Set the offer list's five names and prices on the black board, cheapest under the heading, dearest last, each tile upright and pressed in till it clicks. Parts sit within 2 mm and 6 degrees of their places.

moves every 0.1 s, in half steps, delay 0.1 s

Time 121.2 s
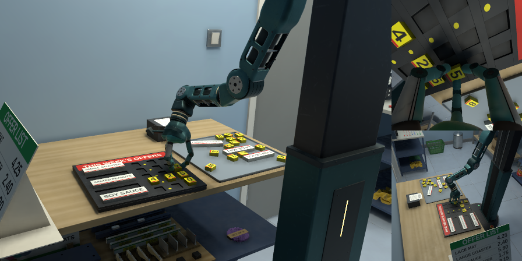C519 R492641565500600498546502589028t500477652i518510651m480511652e542559538

R500504500i500497500m507491496
R500504500i500497500m507491496
R500504500i500497500m507491496
Ri500497499m507491496
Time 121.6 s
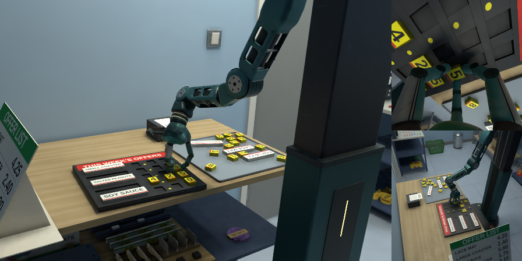C519 R492642565500600498546502589028t500477652i518510652m480511652e542559538

Ri500497499m507491496
Ri500497499m507491496
Ri500497500m507491496
Rt500505498i500498500m504496498
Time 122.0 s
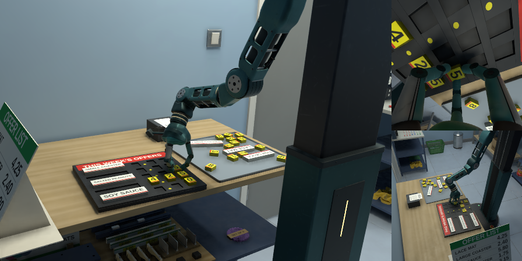C519 R492642565500600498546502589028t500477652i518510651m480511652e542559538

R500502500t500499500i499500500m501500500
Ri501501500m499500500
R500502500t500499500i502501500m499501500
Rt500499500i503502500m498501500
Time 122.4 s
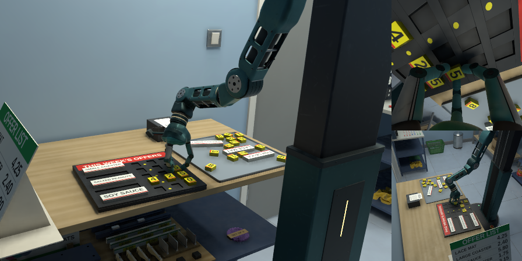C519 R492642565500600498546502589030t500475652i518510651m480512652e542559538

Rt500498500i503502500m497502500
R500498500t500497499i504502500m496502500
R500490500
R500484500t500499500i503502501
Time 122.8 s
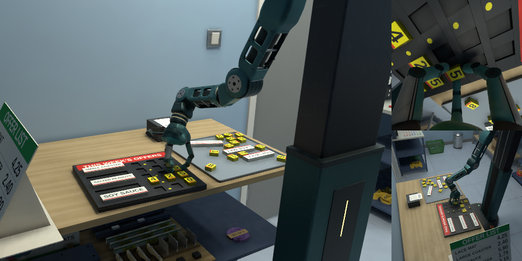C519 R492642565500600498546502589036t500472652i521512651m477514652e542559538

R500482500i503502501m499501501
R500484500t500500501
R500486500t500499501
R507488505502498501500
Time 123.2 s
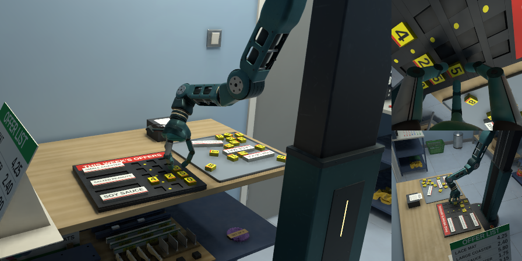C519 R492638565500600498546502589040t500471652i524514652m475515652e543560537

R517486513507494503500
R532484523513488505500
R548480536521480508500
R566478551526472510500
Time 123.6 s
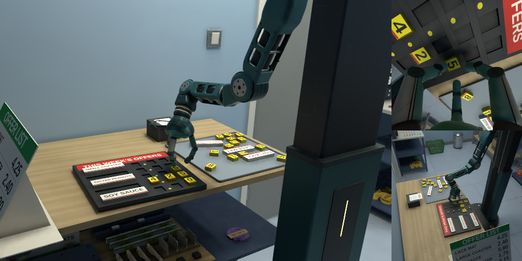C519 R497635569497600505540497592041t500471653i525514652m475515652e549562533

R580478565531466510500
R589478575529460507500
R592480584526456504500
R594486590526454495500
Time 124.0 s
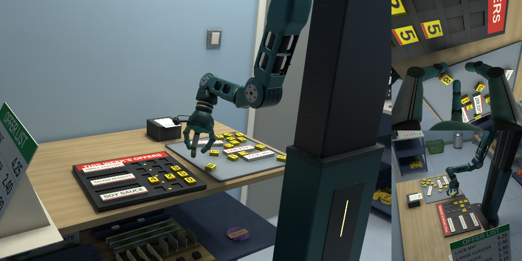C519 R514630584486596523515479597041t500471653i525514652m475515652e557564530

R595494592524452483500
R601500582519450473500
R612500566515448465500
R623500543509446461500
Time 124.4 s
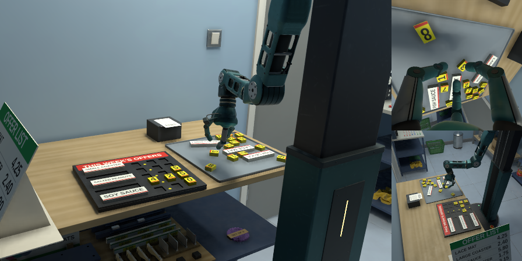C519 R536628602487594533476465591041t500471653i525514652m475515652e559563536

R629502522500448461500
R629508509491450467500
R632518508481450476500
R626524512475452482500
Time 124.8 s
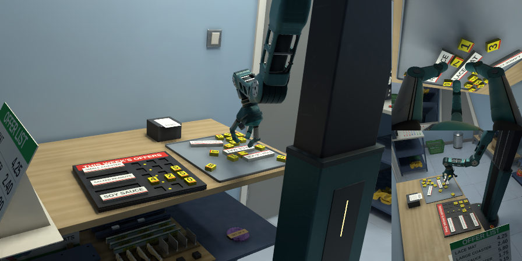C519 R564630605498596527436478574041t500471653i525514652m475515652e563562539

R614524516471458487500
R598522514474464490500
R579520511479470494500
R559518508484478496500
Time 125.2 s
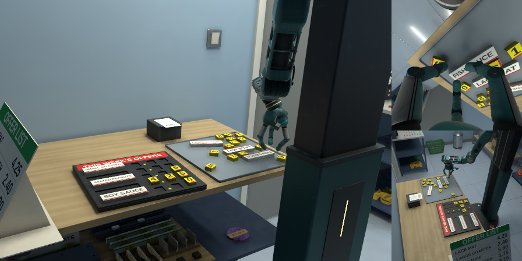C519 R588635607500600507416496554041t500471653i525514652m475515652e569558550

R541514505490486498500
R523514502494490498500
R508514501
R500514500
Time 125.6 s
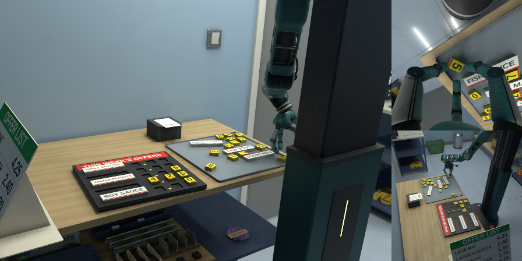C519 R596638607500600500411500545041t500471653i525514652m475515652e571555555

R499510502
R500506500
R500502500
hold
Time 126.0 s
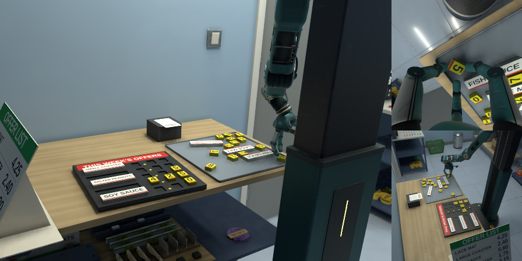C519 R596640607501600500411501545041t500471653i525514652m475515652e571554556

hold
R500512500499500502500
R501522498
R501522498
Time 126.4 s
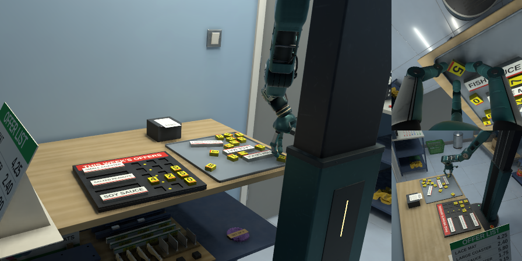C519 R596643607500600500411500545041t500471653i525514652m475515652e572553558

R501514498
R500506500
R498502499
hold
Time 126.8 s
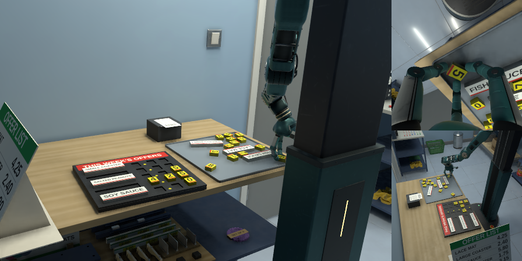C519 R596645607500600500411500545041t500471653i525514652m475515652e572552560

hold
Rt500503500i498499500m502499500
Rt500509500i494496500m507496500
Rt500502500i499499500m502499500
Rt500505498i494496498m507496498
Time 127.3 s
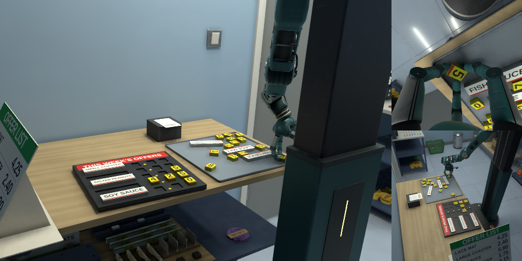C519 R596645607500600500411500545033t500476653i522512652m478512653e572552560

Rt500503499i498499499m503498499
Rt500507498i493496497m508495497
Rt500510496i488493495m513493494
Rt500510496i486492494m514492493
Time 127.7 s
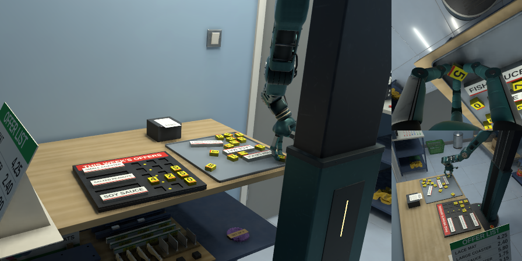C519 R596645607500600500411500545028t500479651i520512651m480512652e572552560

hold
R500494500
R500488500t500506498m514493494
R501478498m514493494
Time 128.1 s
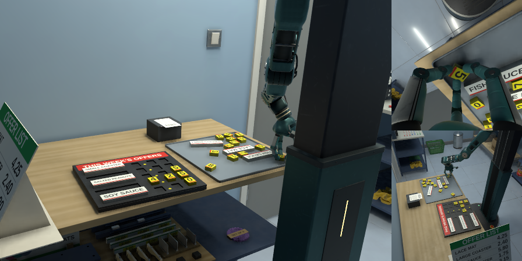C519 R596643607500600500411500545026t500482651i520511652m480511652e572553558

R498472499t500505498i486493494m514493494
R489470496502502501500i486493494m515493493
R473472492504504501500i487494494m515493493
R453478482506506500500i487494494m515493493
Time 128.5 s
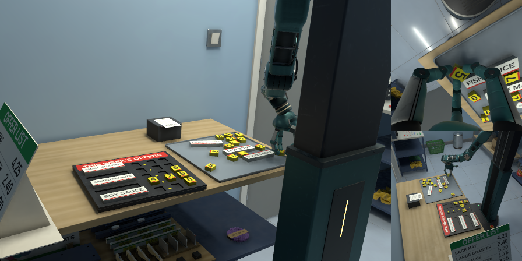C519 R593637606499600501411499546026t500482651i520511652m480511652e570557552

R435480475508508501500i487494494m515493493
R417480466511512504500i486495494m515494493
R402480458516514508500i486495494m515494493
R393484448517514513500i486495494m516494493
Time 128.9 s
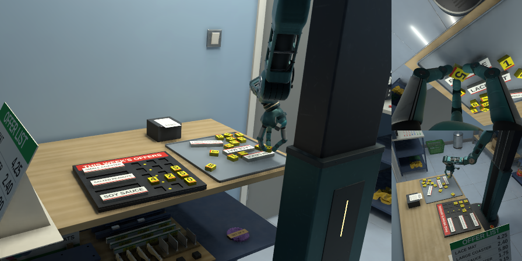C519 R575633600498599510416492553026t500482651i520511652m480511652e564563538

R389486443518514515500i486495494m516494493
R388488440518514520500i486495494m516494493
R389490438517514522500i486496494m516495493
R392492435514514520500i485496494m516495493
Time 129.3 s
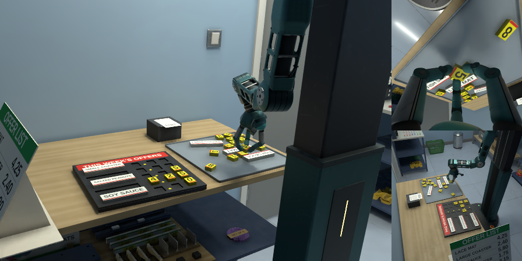C519 R551630588488596525424475559026t500482651i520511652m480511652e563566521

R392496431511514521500i485496494m516495493
R392498431507514520500i485496494m516495493
R392500429504516517500i485496494m516495493
R393502427499516515500t500504498i485496493m516495493
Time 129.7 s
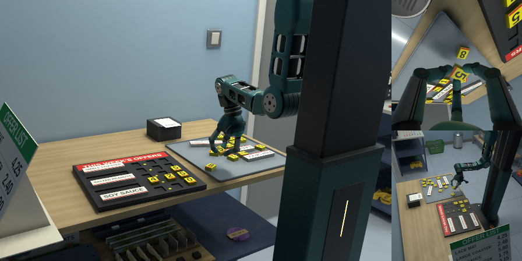C519 R527629573480592533434462565026t500482651i519511652m480511652e566566512

R395504428496516511500i485496493m516495493
R396506426491518507500i485497494m516496493
R398510420486518503500i486497494m516496493
R401514417482516497500i485497494m516496493
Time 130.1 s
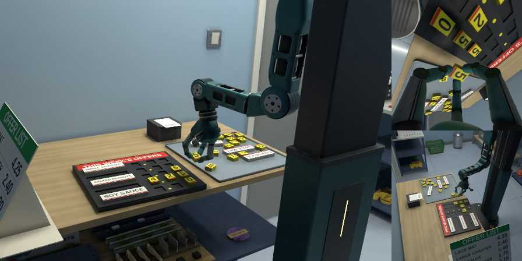C519 R505630556480593531445463575026t500482651i519511651m480512652e562566515

R406516415478514491500t500503499i485497494m516496493
R416516417473512487500i485497494m516496493
R431516422472508485500i485497494m516496493
R449514433472506485500i485498494m516496493
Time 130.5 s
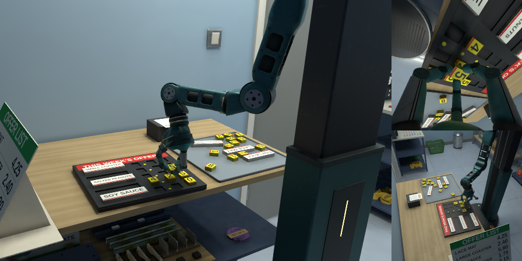C519 R488634538491598516450482585026t500481651i519511651m480512652e545564521

R462514443473504486500i485498494m516496493
R475514458480502490500i485498494m516496493
R487514473488502493500i485498494m516496493
R494514487i485498494m516497493
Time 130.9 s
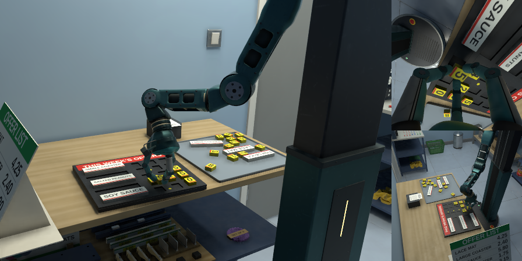C519 R482637528500600502451499587026t500481651i519511651m480511652e534560523

R499514497i485498494m516497493
R499512502t500502499i484498494m516497493
R499510502i484498494m516497493
R500506500498500499500i484498494m516497493
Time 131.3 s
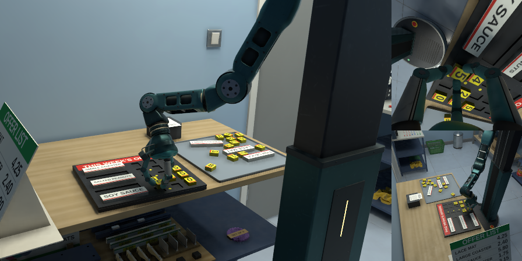C519 R482639528500600501451499587026t500481651i520511651m480511651e532559524

Ri484498494m516497494
Ri484498494m516497494
Ri484498494m516497494
Ri484498494m517497494
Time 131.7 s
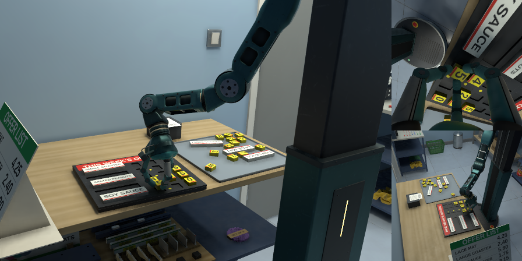C519 R482640528500600500451500587026t500481651i520511651m480511652e532559524

Ri484498494m517497493
R500500500502500501500i484498494m517497493
R501502496506494502500i484498494m517497493
R505504493509490504500i484498494m517497494
R504504495507492503500i484498494m517497494
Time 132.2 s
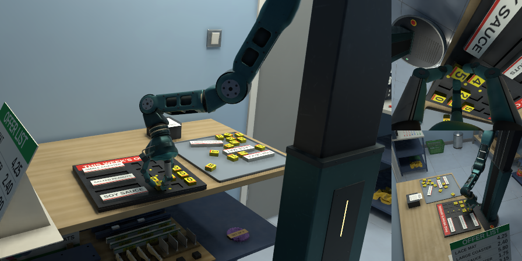C519 R482640527499600504448496585026t500481651i520511651m480511652e533560522

R501504498i484498494m517497494
R500504500i484498494m517497493
R499504502i484498494m517497493
R500506500i484498494m517497493
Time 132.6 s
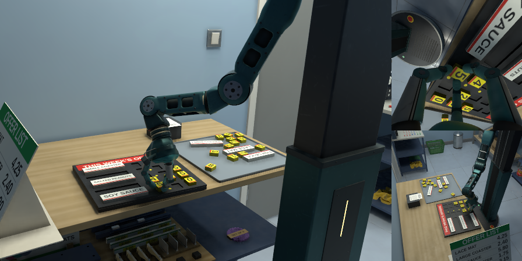C519 R482641527498600505447495584026t500481651i520511651m480511652e534560522

Rt500502500i484498494m517497493
R500502500i484498494m517497493
Ri484497494m517497493
Ri484497494m517497493
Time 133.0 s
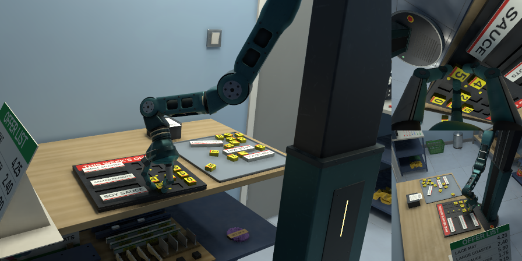C519 R482642527498600505447495584026t500481651i520511651m480511652e533560522

Ri484498494m517497493
Rt500501499i489497496m512497495
R500500500i496499499m504499499
R500502500t500499500i501500500m499500500
Rt500498500i501501500
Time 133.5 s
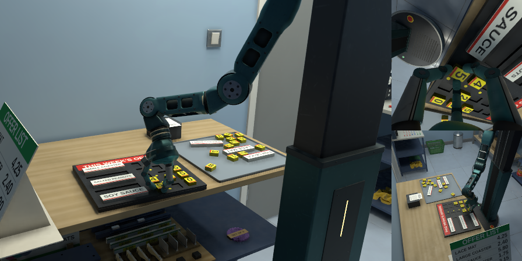C519 R482642527498600505447495584028t500481651i520512652m479512652e533559522

Rt500497501i501501500m499501500
R500502500t500497501i502501500m499501500
Rt500492501i504503500m496502500
Rt500489501i505503500m496502500
